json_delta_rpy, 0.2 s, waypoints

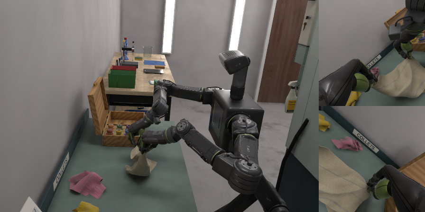R 491 10 109, 2 -1 -100, 100 3 2, 0, tips 14 38 125, 23 49 125, 6 51 126, -10 43 56, -22 42 51. L 452 201 182, 33 -19 -92, -88 27 -38, 0, tips 15 -44 124, 23 -46 124, 7 -49 126, -10 -43 56, -22 -42 51. Base. Camera 484 1286 792, -7 -93 -35, -100 5 7

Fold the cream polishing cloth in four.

{"right": {"position": {"x": -15.5, "y": -28.5, "z": 57.5}, "rotation": {"roll": 0.1, "pitch": -2.6, "yaw": 1.4}, "thumb": {"thumb_x": 5.5, "thumb_y": 35.0, "thumb_z": -17.6}, "index": {"index_x": -3.4, "index_y": -14.9, "index_z": -7.3}, "middle": {"middle_x": -2.1, "middle_y": -17.2, "middle_z": -10.0}, "ring": {"ring_x": -0.4, "ring_y": -0.4, "ring_z": -0.6}, "little": {"little_x": 0.8, "little_y": -1.1, "little_z": 1.5}}, "left": {"position": {"x": -6.1, "y": -8.5, "z": 35.5}, "rotation": {"roll": 0.4, "pitch": 1.4, "yaw": 1.0}, "thumb": {"thumb_x": 4.9, "thumb_y": -30.5, "thumb_z": -15.9}, "index": {"index_x": -5.7, "index_y": 13.8, "index_z": -7.5}, "middle": {"middle_x": -2.3, "middle_y": 17.0, "middle_z": -10.8}, "ring": {"ring_x": -0.2, "ring_y": -0.3, "ring_z": -0.1}, "little": {"little_x": 0.4, "little_y": 0.0, "little_z": -0.1}}, "base": {"forward": 0.1, "left": -0.4, "turn_left": 0.0}}
